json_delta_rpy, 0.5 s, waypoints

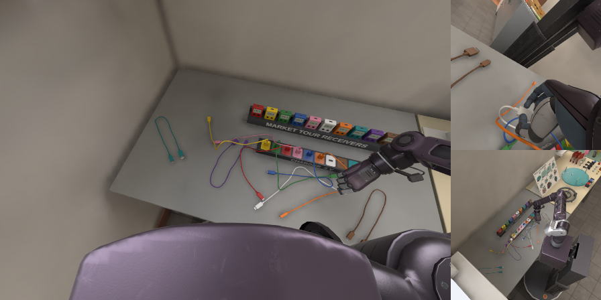R 272 -374 865, 10 13 -99, -60 80 4, 6, tips 14 25 91, 15 50 92, 5 37 53, -9 36 47, -18 35 43. Base. Head 0 63. Camera 113 -4 1432, 45 0 -89, 0 -100 0

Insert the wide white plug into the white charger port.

{"arm": {"position": {"x": 56.1, "y": -25.0, "z": -1.9}, "rotation": {"roll": 2.9, "pitch": -3.3, "yaw": -38.7}, "grip": 0.00, "thumb": {"thumb_x": 1.1, "thumb_y": 10.6, "thumb_z": -5.2}, "index": {"index_x": 1.9, "index_y": -10.4, "index_z": -5.9}, "middle": {"middle_x": 0.0, "middle_y": 0.0, "middle_z": -0.1}, "ring": {"ring_x": 0.3, "ring_y": 0.2, "ring_z": 0.1}, "little": {"little_x": 0.3, "little_y": 0.0, "little_z": 0.0}}, "head": {"pan": 0.1, "tilt": -0.1}}
